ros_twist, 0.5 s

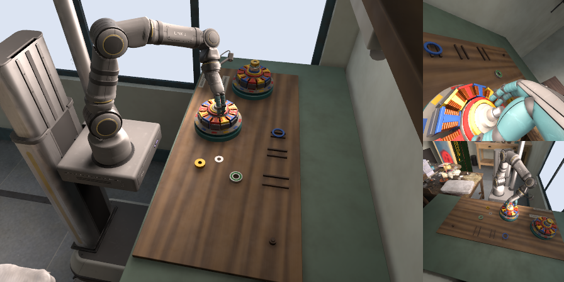R 411 148 105, 2 1 -100, 36 -93 0, 59, tips 12 3 104, 20 75 105, 5 75 105. Base. Camera 545 -699 765, -13 71 -69, 98 18 0

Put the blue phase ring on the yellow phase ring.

twist: {linear: {x: 0.001, y: 0.000, z: 0.019}, angular: {x: 0.00, y: 0.00, z: 0.00}}
gripper: {position: 0.064}
thumb: {thumb_x: 0.000, thumb_y: 0.000, thumb_z: 0.000}
index: {index_x: 0.000, index_y: 0.000, index_z: 0.000}
middle: {middle_x: 0.000, middle_y: 0.000, middle_z: 0.000}
cmd_vel: {linear: {x: 0.000, y: 0.000}, angular: {z: 0.000}}
